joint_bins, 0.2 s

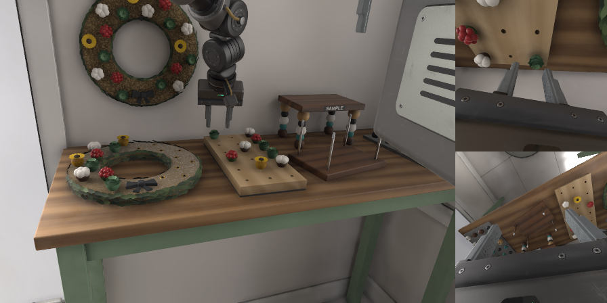R joints 144 -5 -131 104 -33 43 -159, 457 -14 334, 0 0 -100, 0 100 0, 110. L joints 90 24 -112 65 -52 -7 132, 724 266 75, 40 0 -92, 1 100 0, 41. Torso joints 743. Camera -120 323 328, 92 -10 -37, -8 -100 5

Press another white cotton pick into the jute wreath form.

128 128 128 128 128 128 128 255 125 105 127 107 130 133 126 94 128
